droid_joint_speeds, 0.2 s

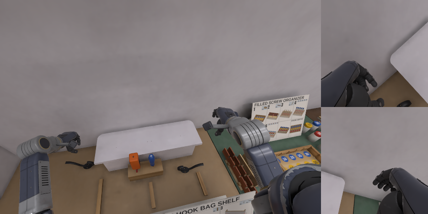R joints 98 32 -87 130 15 -78 27, 432 -333 1220, 24 -8 -97, 92 -31 26, 72, tips 15 3 124, 21 90 125, 4 90 125, -13 91 121, -27 92 108. L joints 47 24 -32 85 26 -70 -23, 536 332 1067, -1 0 -100, -99 13 1, 15, tips 15 -25 124, 15 -68 125, 6 -43 74, -10 -40 66, -21 -39 60. Torso joints 843. Base. Camera 118 -16 1706, 69 -14 -71, -20 -98 0

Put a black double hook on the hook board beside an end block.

[-0.07, 0.01, 0.04, -0.04, -0.01, 0.00, 0.02, 0.24, 0.000, 0.000, 0.000, 0.000, 0.000, 0.000, 0.000, 0.000, 0.000, 0.000, 0.000, 0.000, 0.000, 0.000, 0.000, -0.02, 0.03, 0.00, -0.05, 0.00, 0.02, 0.01, 0.85, 0.000, 0.000, 0.000, 0.000, 0.000, 0.000, 0.000, 0.000, 0.000, 0.000, 0.000, 0.000, 0.000, 0.000, 0.000, 0.000, 0.000, 0.000, 0.00]
